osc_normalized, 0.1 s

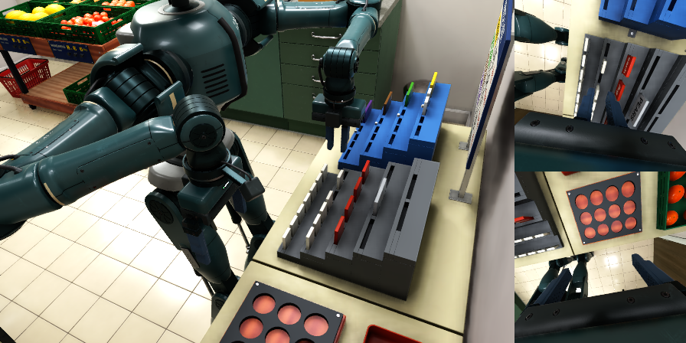R 299 -348 283, 0 0 -100, 0 -100 0, 110. L 369 51 201, 0 -1 -100, 100 0 0, 22. Base. Camera 589 -691 756, -41 66 -63, 89 45 -10

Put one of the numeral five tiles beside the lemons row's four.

[0.000, 0.000, 0.000, 0.000, 0.000, 0.000, -1.00, -0.062, -0.112, -0.066, 0.003, -0.003, 0.002, 0.60, 0.000, 0.000, 0.000]
